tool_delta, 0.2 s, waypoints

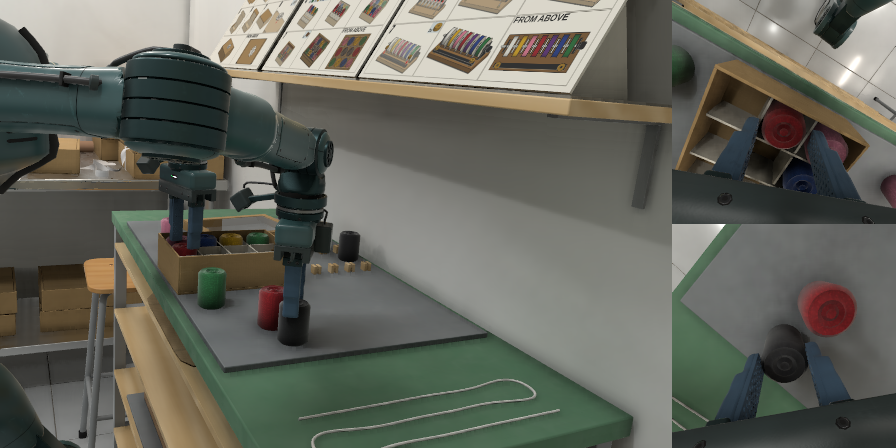R -33 302 820, 0 100 1, 7 -1 100, 41. L -235 285 1045, -1 100 -1, -68 0 73, 48. Base. Camera 369, 2 22 97, 100 -9 0

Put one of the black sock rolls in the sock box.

R500500490500500500490 L499500490
